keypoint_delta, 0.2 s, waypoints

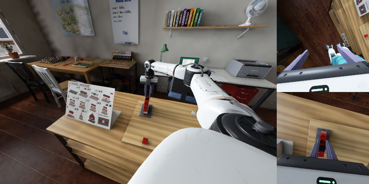R 79 445 629, -1 100 1, 98 1 -21, 25. L -386 103 -96, 0 100 0, 65 0 76, 128. Base. Head -49 33. Camera 596, 0 55 84, 100 0 0

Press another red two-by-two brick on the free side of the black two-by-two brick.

R499502501486501502517499495 L500500501 B500500500 E501500
